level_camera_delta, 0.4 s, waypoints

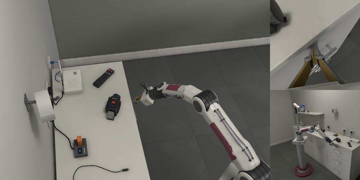R 37 1569 1218, -66 72 22, 32 0 95, 0. Camera 1754, 3 76 64, 100 -4 0

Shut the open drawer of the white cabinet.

R511495502500500500500
